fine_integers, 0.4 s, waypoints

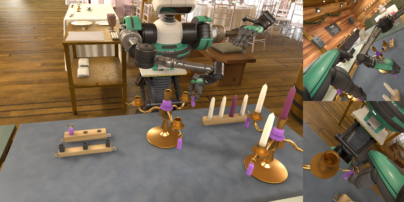R 380 66 137, -4 -3 -100, -97 -23 5, 9, tips 14 34 124, 24 59 126, 6 56 125, -10 43 56, -22 42 51. L 382 263 392, 25 -44 -87, -43 75 -50, 96, tips 15 12 123, 21 -106 124, 4 -106 125, -13 -107 122, -28 -104 102. Base. Camera 1386 -409 716, -85 21 -49, 22 97 4
37963,6620,13651,24270,-19137,-229,867,1447,3377,12434,2371,5903,12578,630,5586,12455,-989,4291,5581,-2175,4178,5094,38199,26273,39235,-7561,28154,-7592,9600,1511,1201,12308,2106,-10568,12423,399,-10623,12529,-1252,-10688,12155,-2812,-10441,10220,0,0,0

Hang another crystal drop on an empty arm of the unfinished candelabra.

38534,6389,13468,22383,-20155,-620,0,1776,4811,11938,2153,4816,12179,557,5303,12292,-1020,4248,5600,-2138,4178,5090,38184,26298,39233,-7655,28154,-7541,9600,1511,1201,12309,2106,-10568,12422,399,-10623,12529,-1252,-10688,12155,-2813,-10441,10220,3,-3,-4
